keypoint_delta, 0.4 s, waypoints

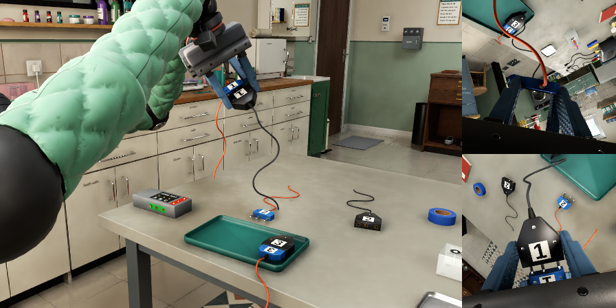R 20 101 825, 47 86 20, -85 50 -17, 52. L 2 87 869, 51 64 -58, 84 -51 18, 44. Camera 378, 0 26 97, 100 -1 0

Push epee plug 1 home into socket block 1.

R498498502492505502509495505 L506505487492504497508494501
